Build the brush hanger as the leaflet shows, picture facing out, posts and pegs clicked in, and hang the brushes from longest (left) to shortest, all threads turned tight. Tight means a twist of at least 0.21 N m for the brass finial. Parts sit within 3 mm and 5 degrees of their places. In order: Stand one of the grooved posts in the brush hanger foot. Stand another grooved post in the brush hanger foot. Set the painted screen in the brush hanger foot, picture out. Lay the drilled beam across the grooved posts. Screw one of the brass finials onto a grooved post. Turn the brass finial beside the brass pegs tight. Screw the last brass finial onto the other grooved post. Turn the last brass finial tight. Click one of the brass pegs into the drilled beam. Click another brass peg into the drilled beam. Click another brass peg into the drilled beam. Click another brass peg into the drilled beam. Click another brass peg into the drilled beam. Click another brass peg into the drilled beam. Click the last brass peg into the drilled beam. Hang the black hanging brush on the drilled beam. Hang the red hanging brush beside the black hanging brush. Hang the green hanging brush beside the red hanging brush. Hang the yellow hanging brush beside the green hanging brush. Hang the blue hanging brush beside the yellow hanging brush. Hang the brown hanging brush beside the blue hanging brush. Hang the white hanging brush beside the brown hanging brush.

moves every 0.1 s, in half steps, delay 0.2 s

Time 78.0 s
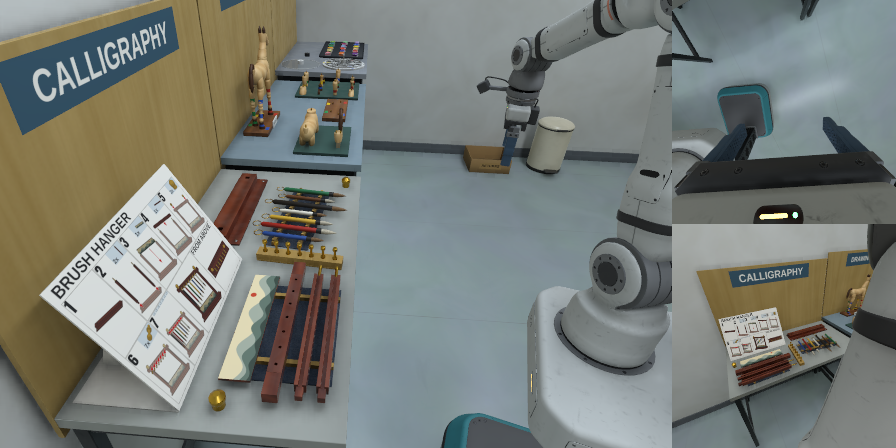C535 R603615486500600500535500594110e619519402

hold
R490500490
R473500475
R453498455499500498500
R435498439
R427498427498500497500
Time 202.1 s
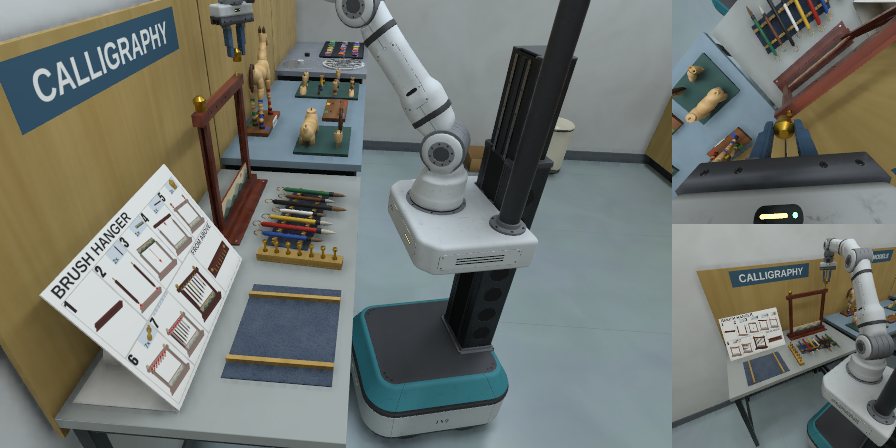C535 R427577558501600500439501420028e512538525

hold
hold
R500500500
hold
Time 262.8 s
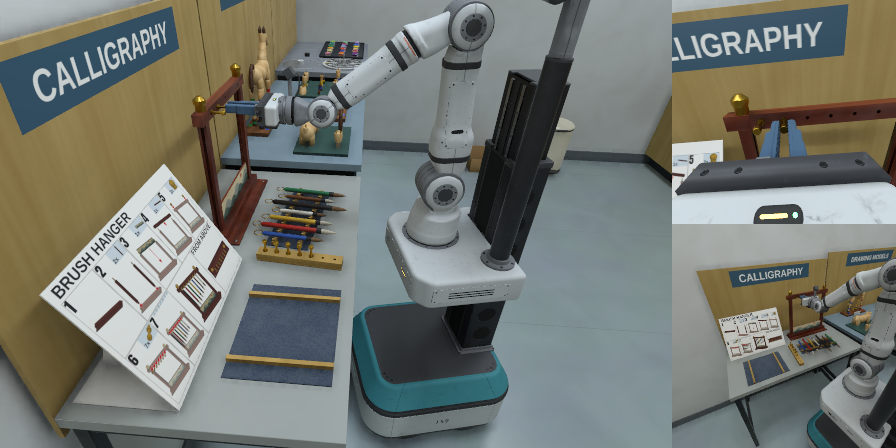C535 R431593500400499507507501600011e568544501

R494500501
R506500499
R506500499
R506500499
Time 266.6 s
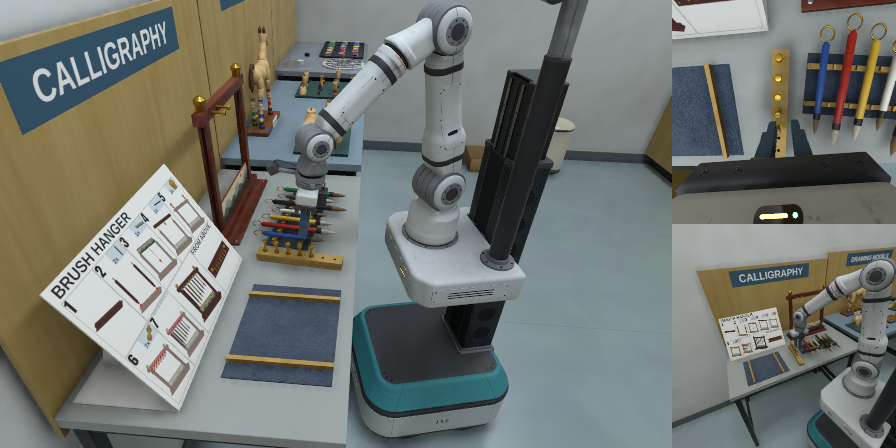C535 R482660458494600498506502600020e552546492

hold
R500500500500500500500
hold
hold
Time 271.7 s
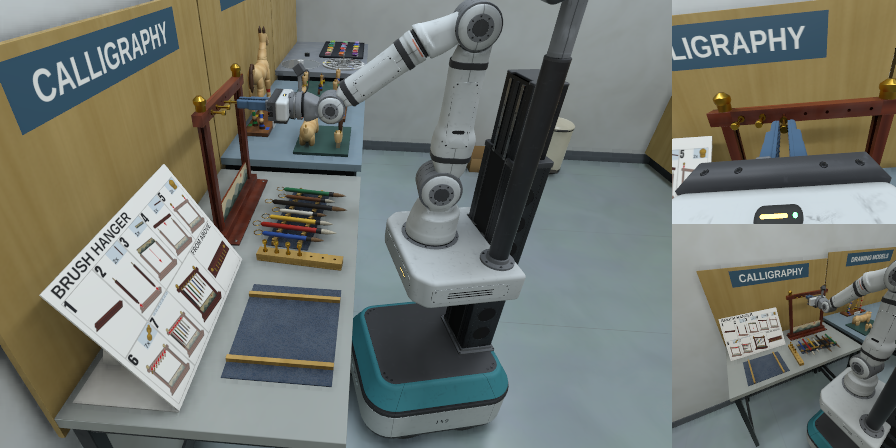C535 R437593509400500507507500600011e575545501

hold
R496500501500502500500
R490500499498504500500
R486500500
R486500500
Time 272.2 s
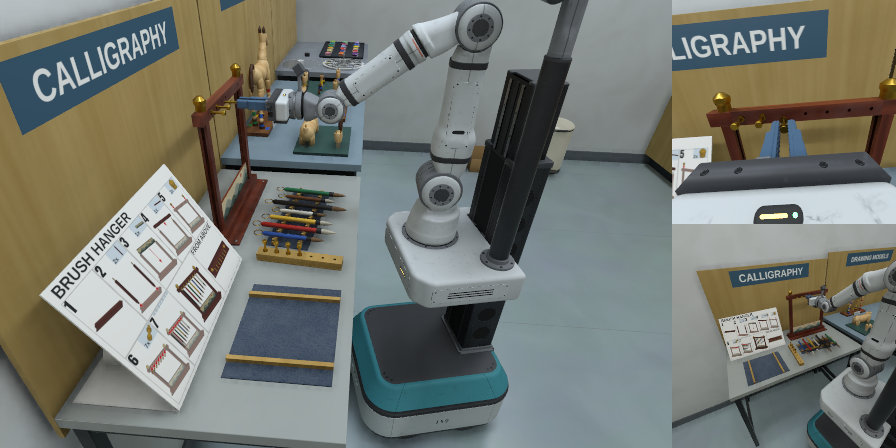C535 R437593509400500508508500600011e574544501

hold
hold
hold
R492500501
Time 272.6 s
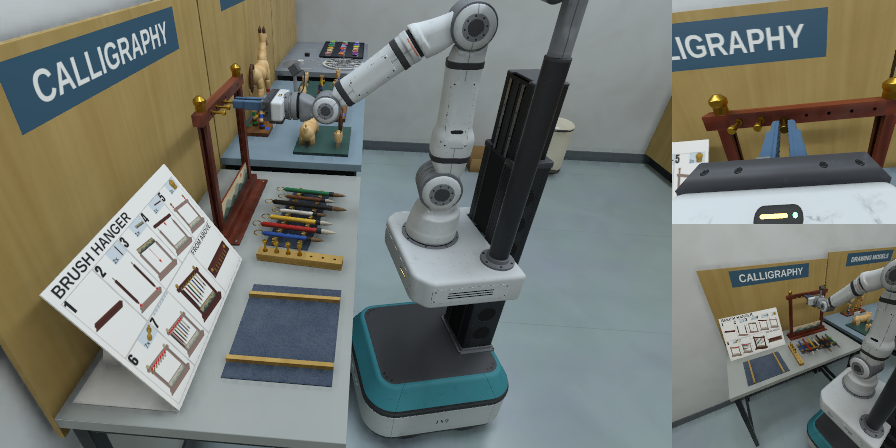C535 R434593509400500509509501600011e572544501

R486500502
R480500503
R476500501
R476500501
R472500502
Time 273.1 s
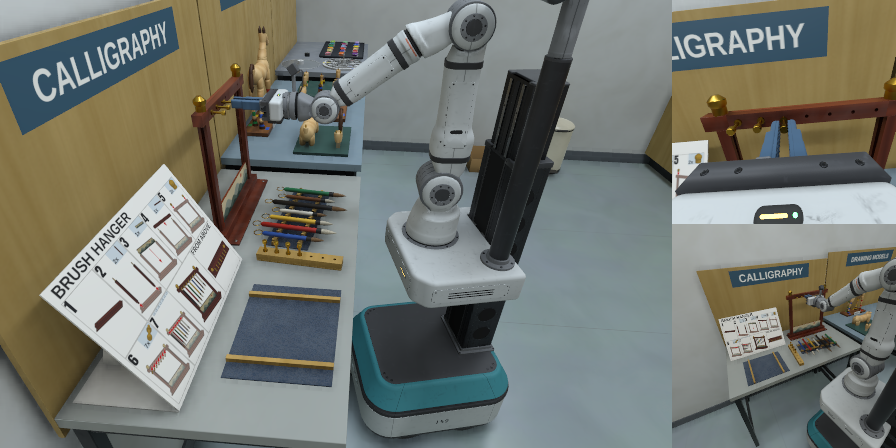C535 R433593509400500508508501600011e570544501

hold
R484502502
R496500501
R502500500
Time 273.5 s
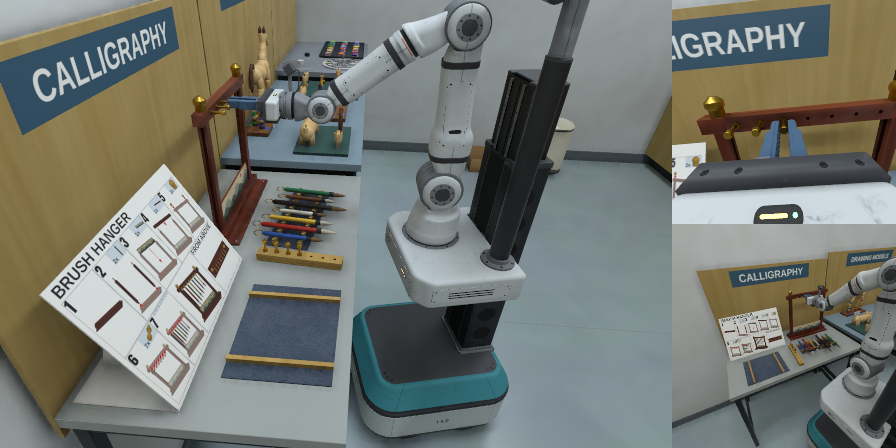C535 R431593509400500508508501600011e568544502

hold
R502500500
hold
hold
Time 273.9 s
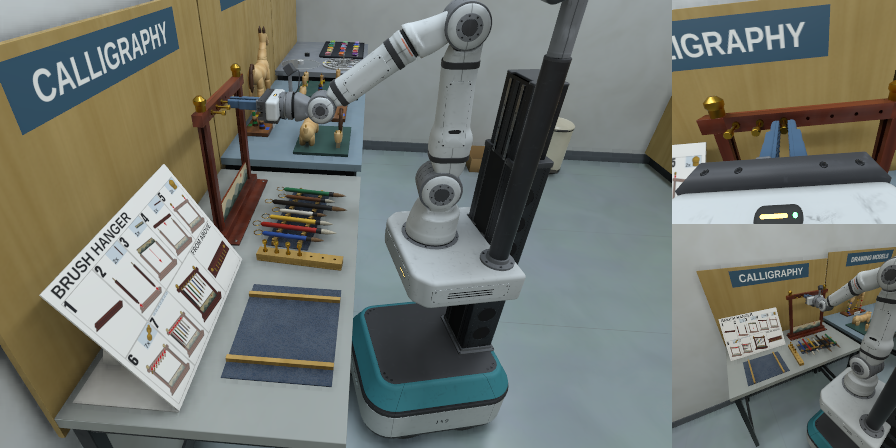C535 R431593509400500508508501600011e569544501

hold
R502500500500500500510
R502500500500500500509
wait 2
R502500500
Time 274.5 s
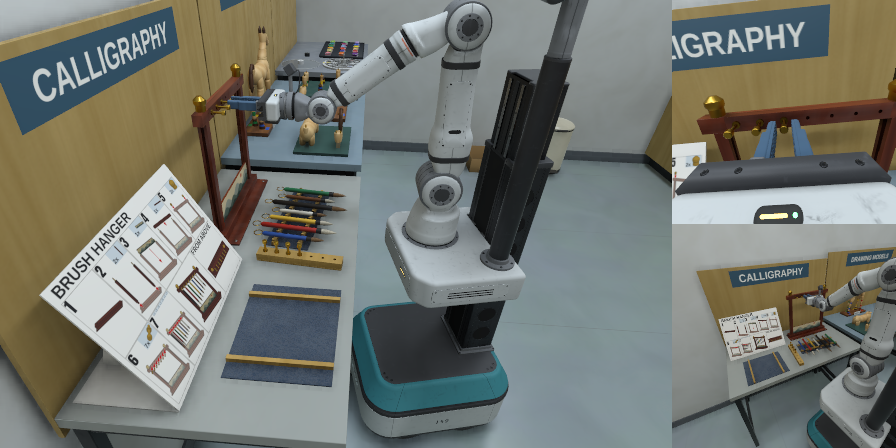C535 R432593509400500508508501600020e569544501

R516500498500500498500
R530504496499498496500
R542518486499496490500
R541536478496494482500
R536552469494492471500
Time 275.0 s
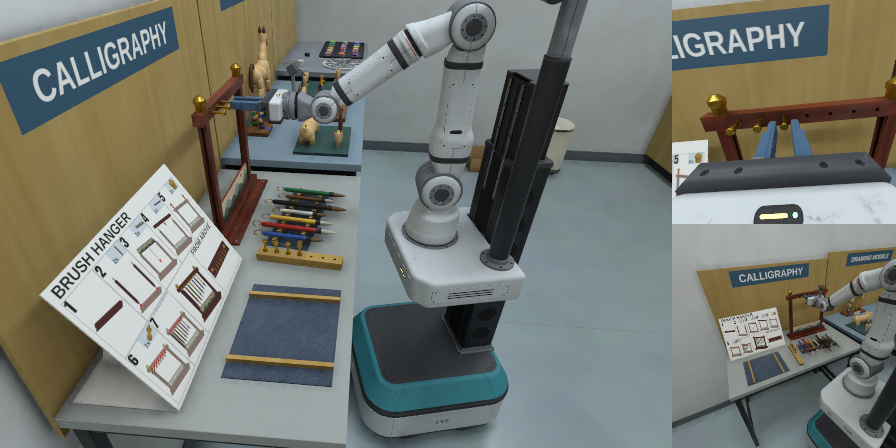C535 R437595508400503507507501600020e574544501

R529562464493490465500
R527568460492490461500
R524570458492490461500
R524566458494492460500
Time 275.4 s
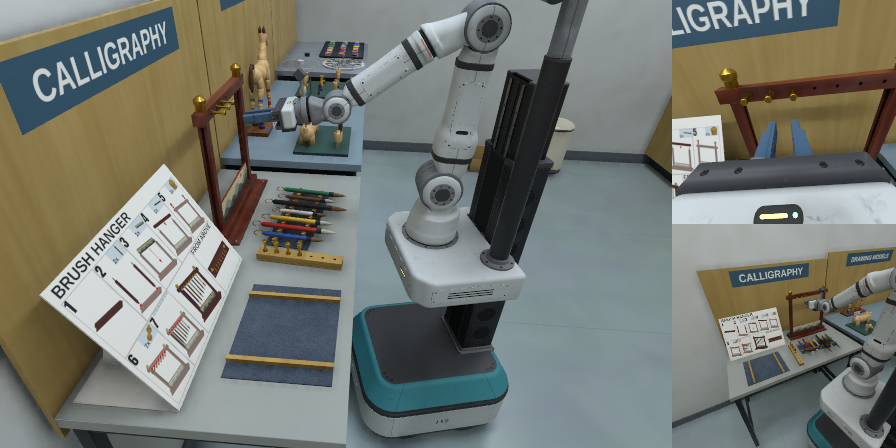C535 R443607501403525501502504600020e580545501

R524566458494492458500
R526566454494492458500
R528564456496494458500
R530562453496494460500
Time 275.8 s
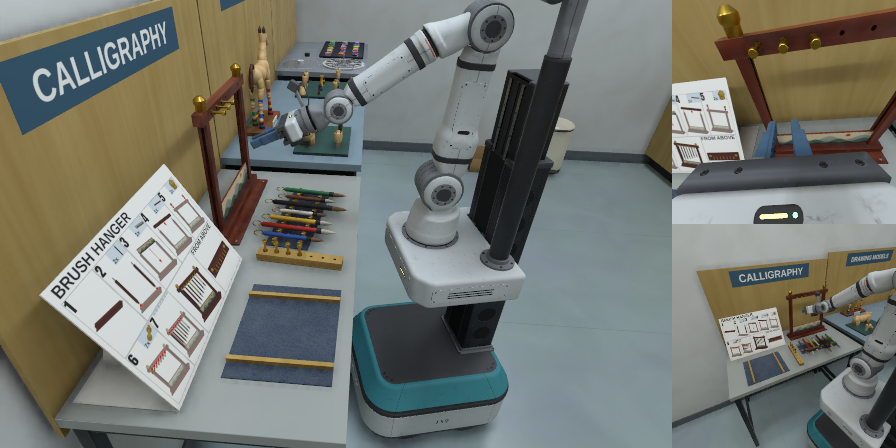C535 R448618494412547495498508600020e580545502

R532560453496496460500
R534562451498496458500
R534560451500498458500
R536560451500498458500
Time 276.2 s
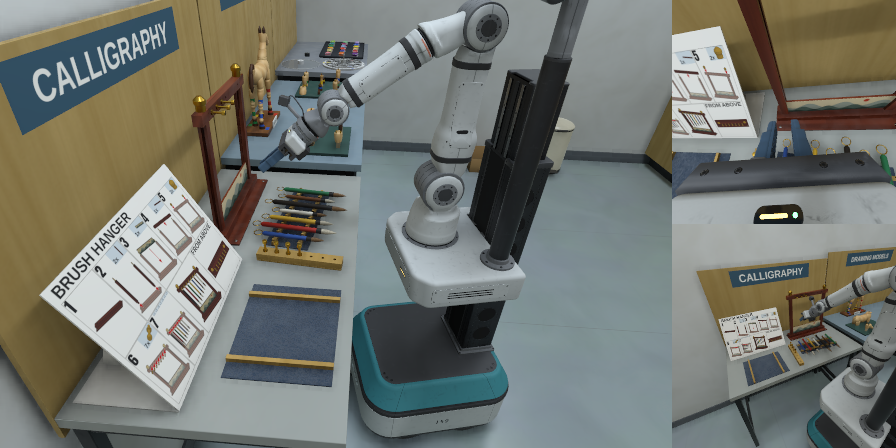C535 R454631485429570491498511599020e575545502

R538558452500500460500
R540556452502500459500
R541554450504500459500
R543554450504500459500
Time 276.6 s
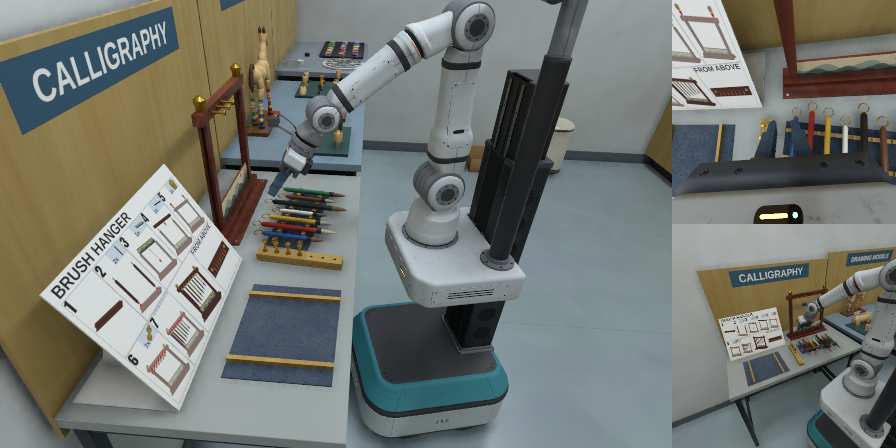C535 R461643476451587491500510599020e566544500

R543554450504502459500
R545552449506504459500
R543548450507504461500
R538540456507502467500
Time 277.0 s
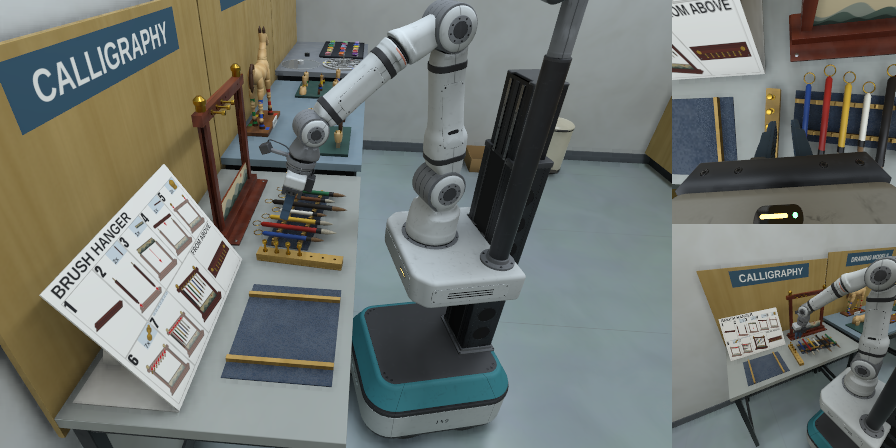C535 R470654466478597495504506600020e554546495

R530532468505502475500
R518518481502502486500
hold
hold
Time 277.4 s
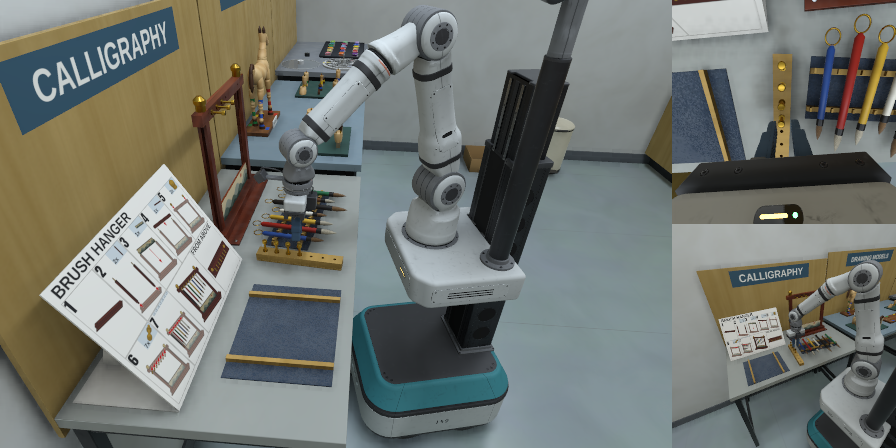C535 R477662458499600500507500600020e545548490

hold
hold
R500512500
R500524500
R500532500
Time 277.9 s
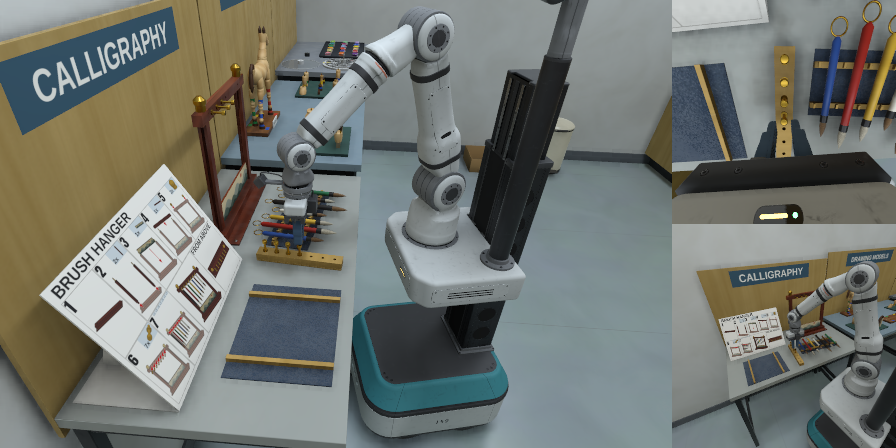C535 R477662457500600500507500600020e545548490

R500526500
R500516500
R500506500
hold
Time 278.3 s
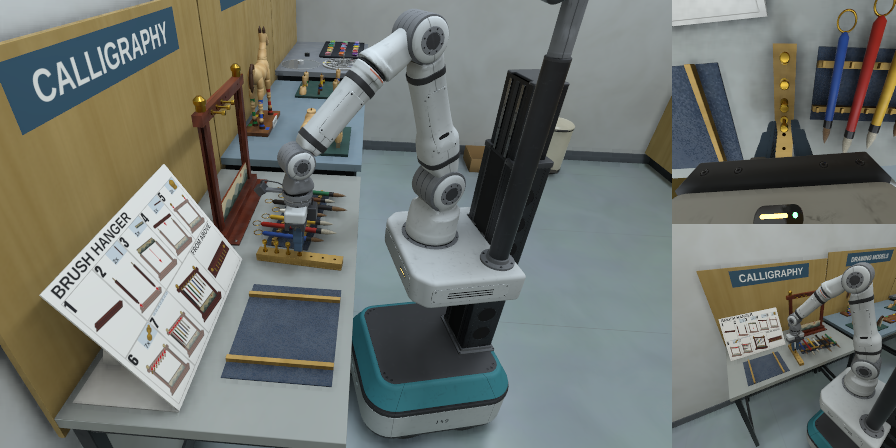C535 R477668457500600500507500600020e542549488

hold
R500500500500500500480
hold
hold
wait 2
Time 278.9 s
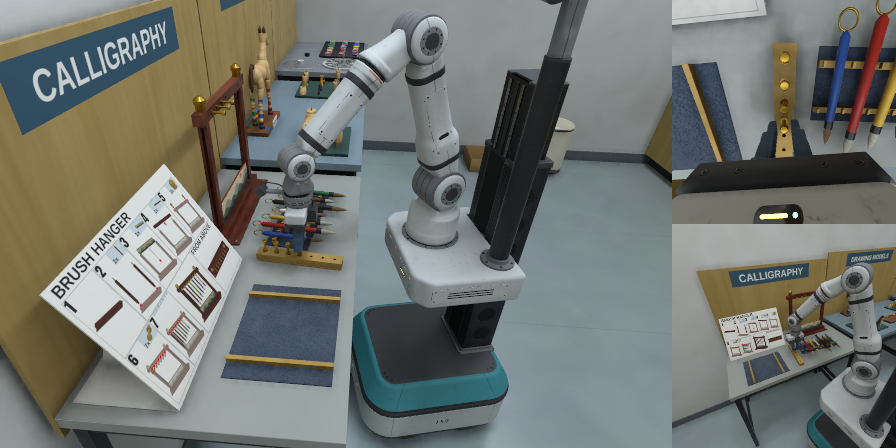C535 R477668457500600500507500600011e542549488

hold
R500492500
R500482500
R501468510500498502500
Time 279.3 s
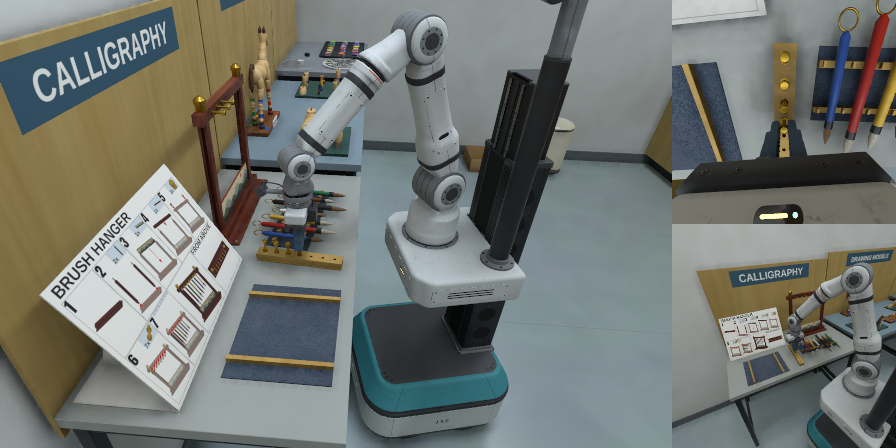C535 R477668457500600500507500600011e542549488

R505456523499498508500
R504446546499500518500
R501444564498500529500
R490446574499498535500
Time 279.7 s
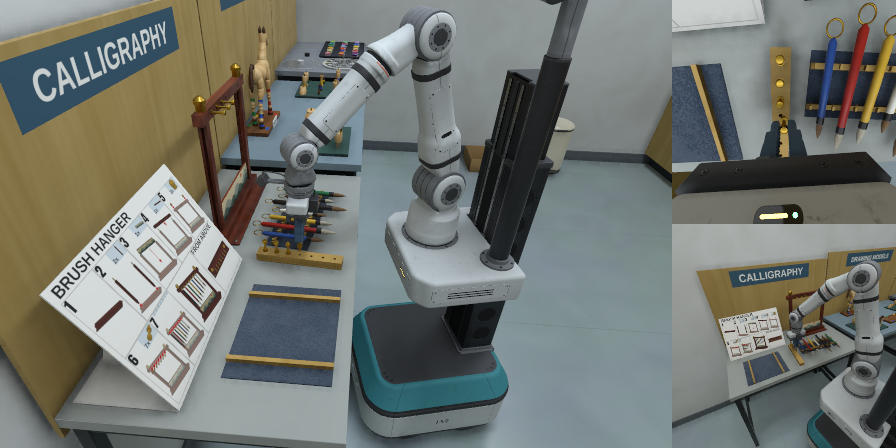C535 R478659462494600499506502600011e551547493

R478448574499498538500
R467448567499500538500
R462448564500500540500
R458446560500500540500
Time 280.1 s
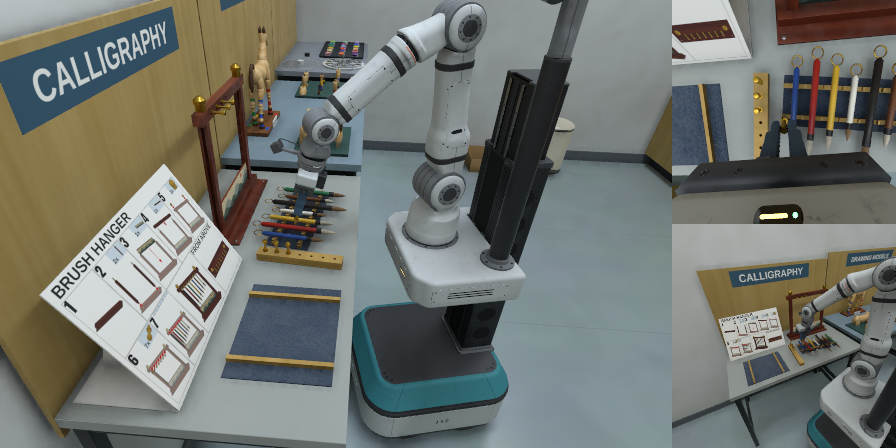C535 R474649476469595497504505600011e568544501

R457446556500500542500
R455446555502500540500
R455444555502502540500
R457442554502502540500
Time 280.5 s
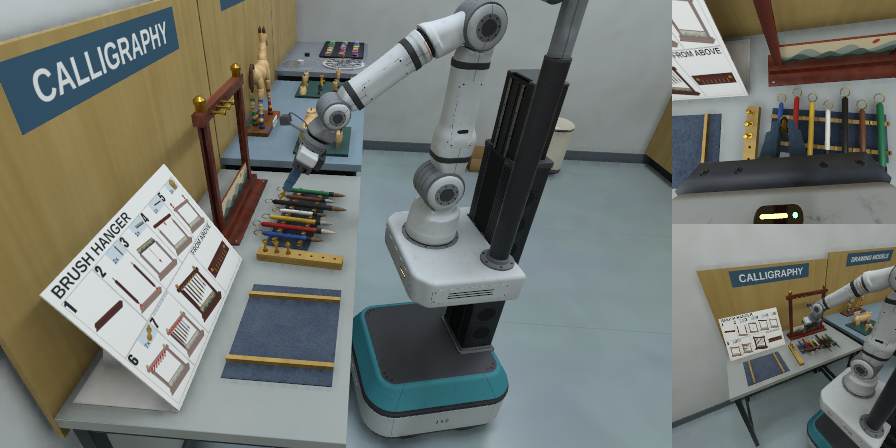C535 R465638488444583497503506600011e579545503

R459442552504502542500
R459440550504504542500
R461440550504504540500
R463438552504504540500
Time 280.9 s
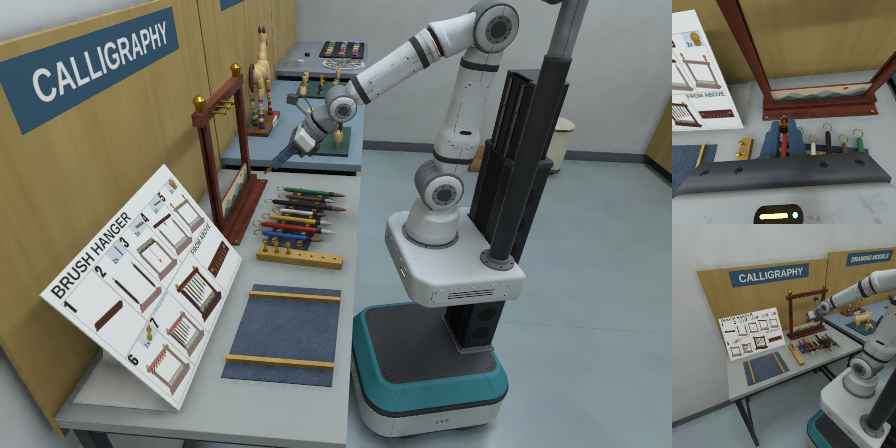C535 R457626498423564499502505600011e584545502

R465436551504504542500
R466434549504504542500
R468434547506504540500
R470434545506504540500
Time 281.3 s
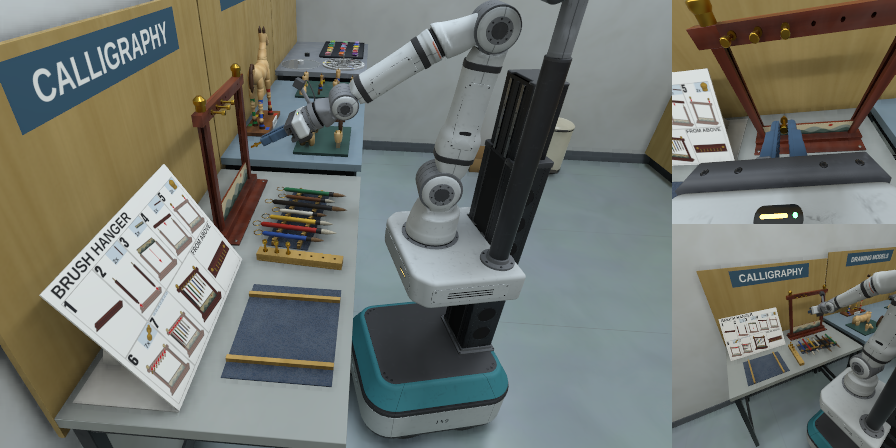C535 R449614507408540502504504600011e585545500

R471432540504506542500
R473432536504504540500
R472436530505504536500
R471452522504502528500
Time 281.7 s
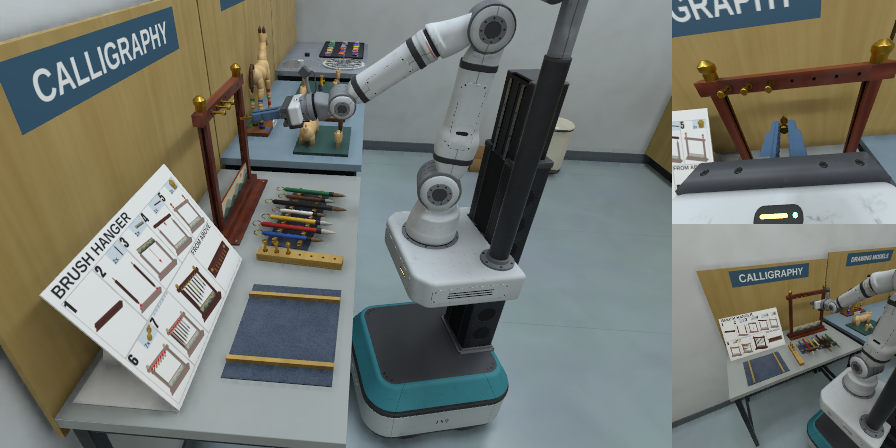C535 R444600515401513505506502600011e581545500

R470470514502502518500
R477486507
hold
hold
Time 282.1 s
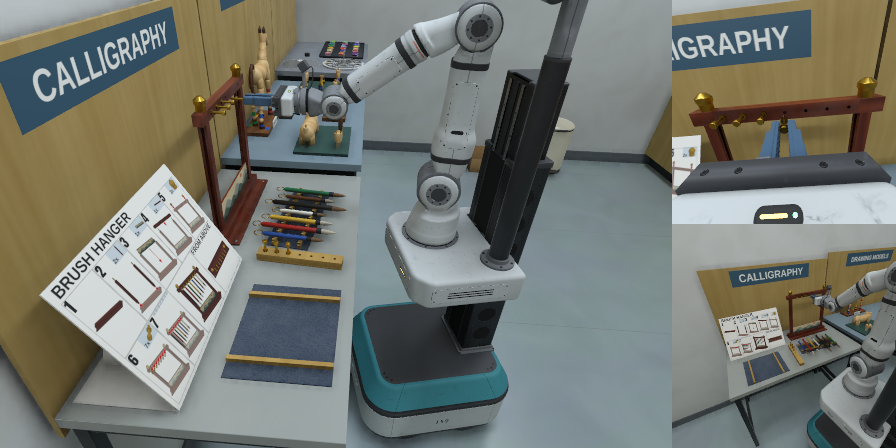C535 R438593519400500507507501600011e574544501

hold
R496500501
R490500501
R486500502
R488500502
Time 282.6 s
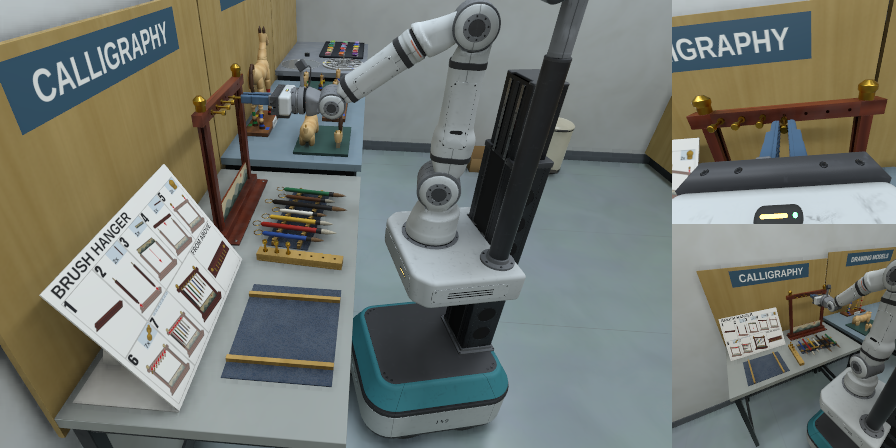C535 R437593519400500507507501600011e573544501

R492500501
hold
R498500500
hold
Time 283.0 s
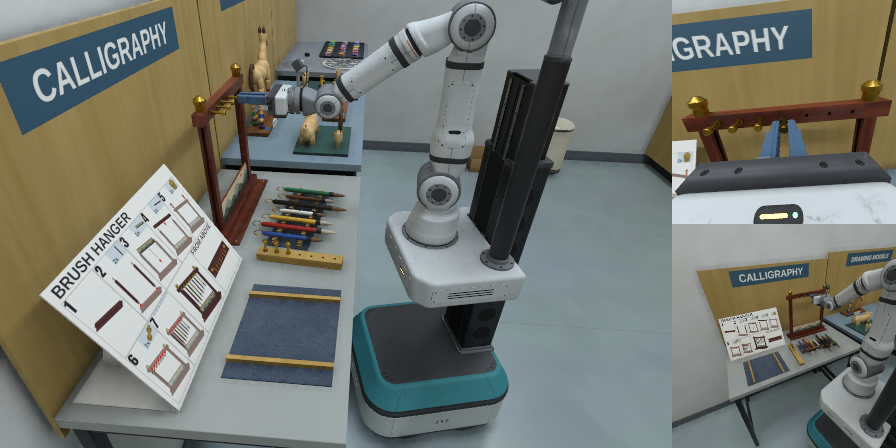C535 R435593519400500507507501600011e572544501

hold
R494500501
R488500500
R480500501
R476500501
R478500501
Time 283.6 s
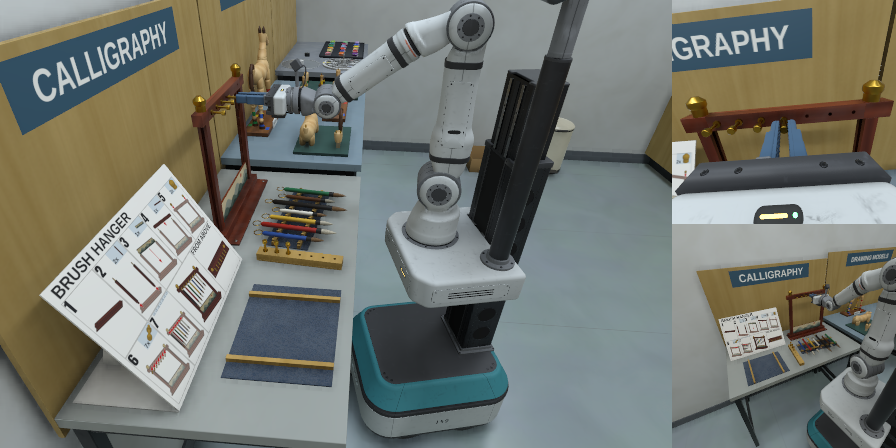C535 R433593519400500507507501600011e570544501

R476500501
hold
R488500500
R494500501
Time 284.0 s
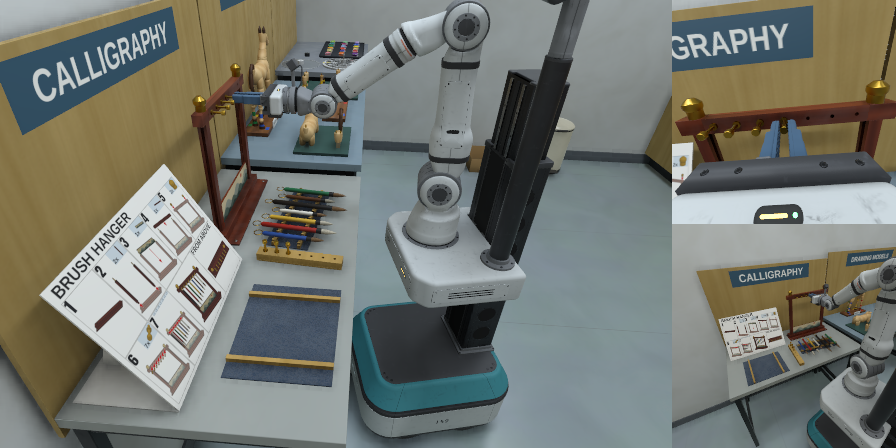C535 R432593519400500507507501600011e568544502

R500500500
R502500500
hold
hold
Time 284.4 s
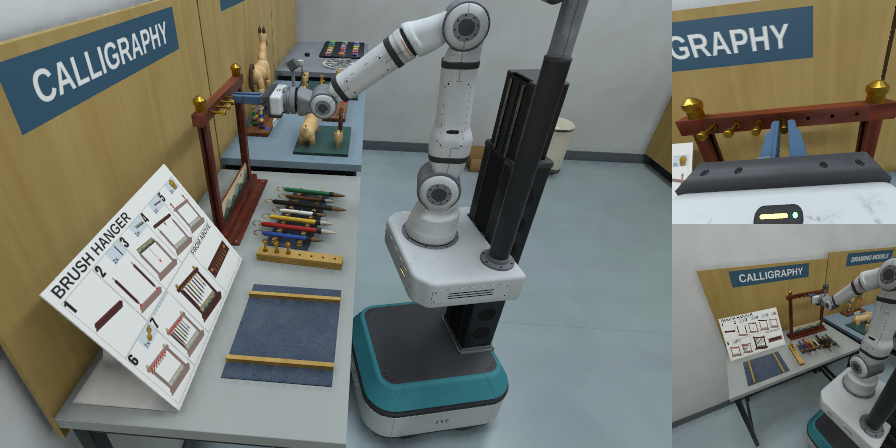C535 R432593519400500507507501600011e569544502

R500500500500500500510
R500500500500500500509
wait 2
R510500499
R524502497
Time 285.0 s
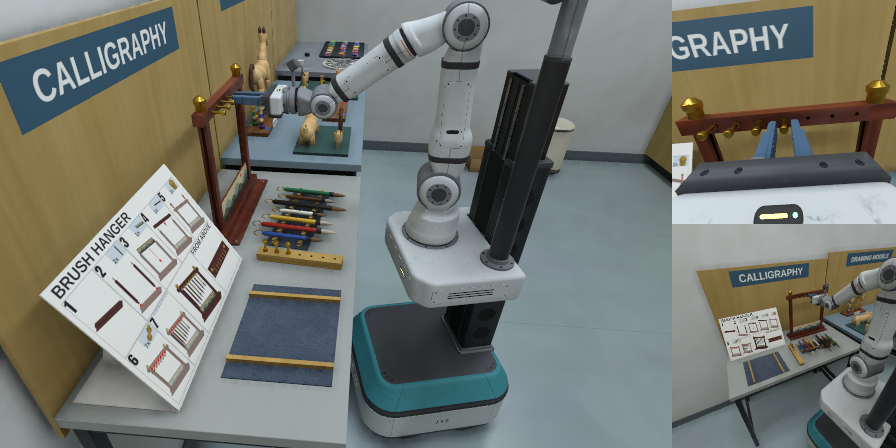C535 R432593519400500507507501600020e569544502

R537510491499498494500
R542528482498498486500
R538548470496496474500
R529566462495496466500
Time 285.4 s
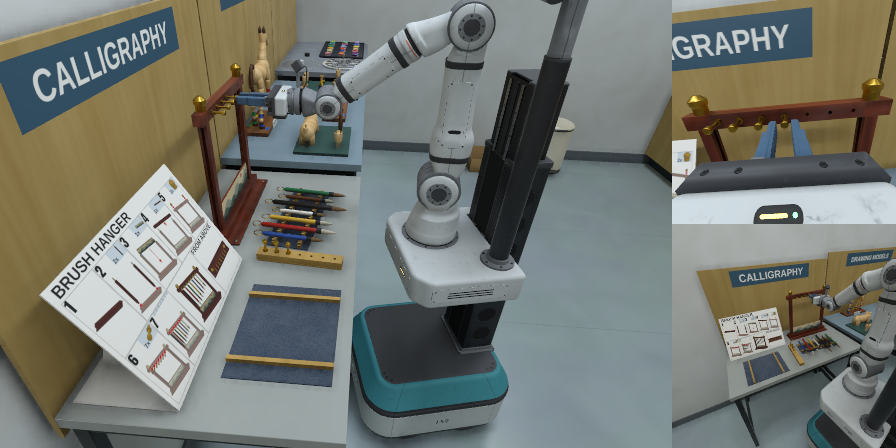C535 R438596518400504506506501600020e575545501

R520572457495494462500
R516574453494494460500
R515572451494494458500
R515570451494496458500
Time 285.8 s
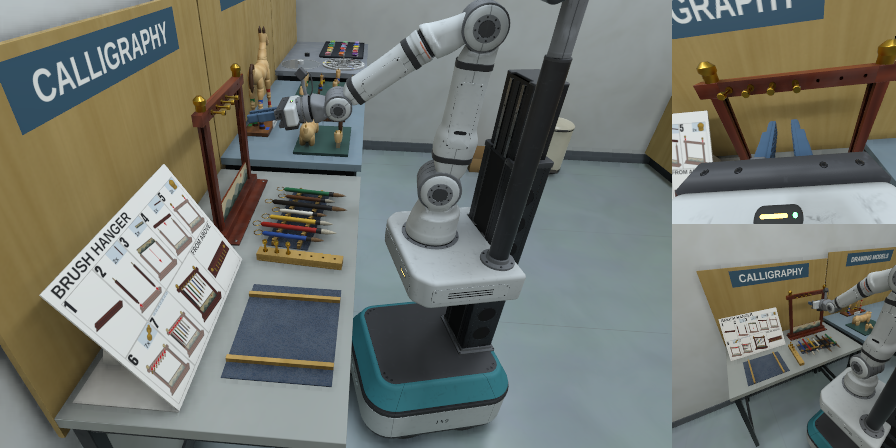C535 R443610509404528502503503600020e579545501

R515570451494496458500
R515568449494496460500
R517566447496496460500
R519566445496496460500
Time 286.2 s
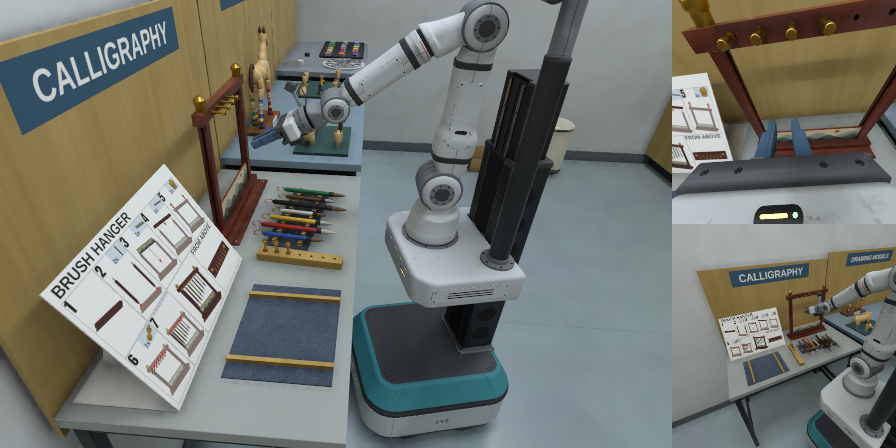C535 R446622501414551499502506600020e576545501

R521564445498496458500
R522562442498498458500
R526560442498498458500
R530560441498498460500
